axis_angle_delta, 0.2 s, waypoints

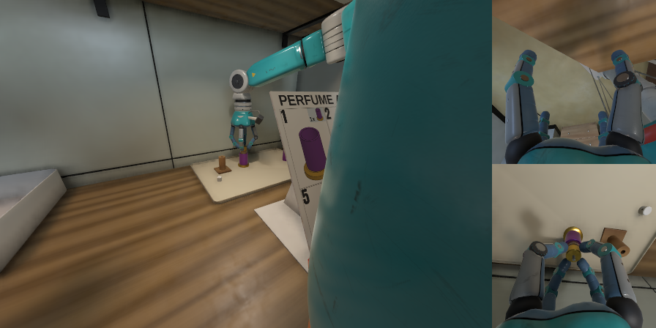R 433 -585 84, 0 0 -100, 92 38 1, 23, tips 0 -21 122, 20 0 123, 0 16 121, -16 0 121. L 335 105 165, 0 0 -100, 0 -100 0, 126, tips 0 73 123, 73 0 123, 0 -73 123, -73 0 123. Base. Head -60 23. Camera 123 -80 260, 47 -79 -39, -86 -51 0

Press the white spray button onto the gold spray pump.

right position: 0.0 0.0 0.0; gripper: 2.3; thumb: 0.0 0.1 0.0; index: 0.0 0.0 0.0; middle: 0.0 0.0 0.0; ring: 0.0 0.0 0.0
left position: 0.0 0.0 0.0
base: 0.0 0.0 0.0
head: 0.1 0.0
